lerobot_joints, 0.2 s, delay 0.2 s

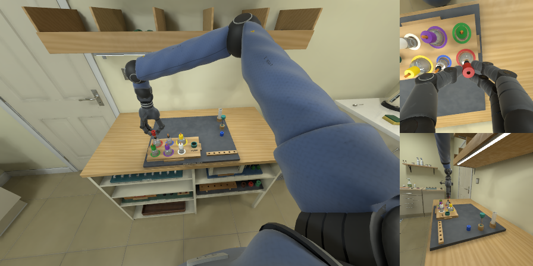R joints 109 16 -114 93 -69 17 104, 807 18 143, 2 3 -100, 46 89 4, 13, tips 0 -18 175, 15 19 177, -15 16 178. Torso joints 710. Base. Head -20 41. Camera 137 -32 674, 70 -26 -66, -34 -94 0
{"j1.pos": 109.3, "j2.pos": 15.9, "j3.pos": -113.9, "j4.pos": 92.7, "j5.pos": -68.7, "j6.pos": 16.7, "j7.pos": 103.8, "grip.pos": 9, "thumb_x.pos": 0.0, "thumb_y.pos": -18.2, "thumb_z.pos": 175.2, "index_x.pos": 15.2, "index_y.pos": 19.1, "index_z.pos": 177.5, "middle_x.pos": -15.2, "middle_y.pos": 16.0, "middle_z.pos": 177.5, "t1.pos": 710.2, "forward.pos": 0.0, "left.pos": 0.0, "turn_left.pos": 0.0, "pan.pos": -20.2, "tilt.pos": 41.1}

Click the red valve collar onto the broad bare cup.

{"j1.pos": 108.5, "j2.pos": 16.0, "j3.pos": -114.0, "j4.pos": 92.9, "j5.pos": -68.1, "j6.pos": 15.9, "j7.pos": 104.0, "grip.pos": 0, "thumb_x.pos": 0.0, "thumb_y.pos": 7.3, "thumb_z.pos": 162.4, "index_x.pos": 15.2, "index_y.pos": -2.8, "index_z.pos": 168.6, "middle_x.pos": -15.2, "middle_y.pos": -4.7, "middle_z.pos": 168.3, "t1.pos": 710.3, "forward.pos": 0.1, "left.pos": 0.1, "turn_left.pos": 0.0, "pan.pos": -20.1, "tilt.pos": 41.2}
